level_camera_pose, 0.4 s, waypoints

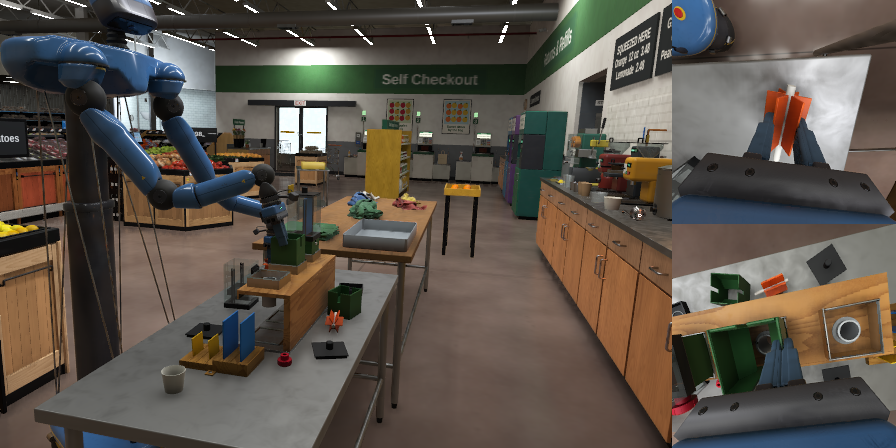R -160 350 1601, 31 95 -6, -25 2 -97, 4. L -274 591 2274, -1 100 0, 47 0 88, 30. Base. Camera 634, 0 18 98, 100 -3 0
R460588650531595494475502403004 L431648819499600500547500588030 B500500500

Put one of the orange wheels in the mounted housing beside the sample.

R460590650531595494475502403000 L431648819500600500547500588000
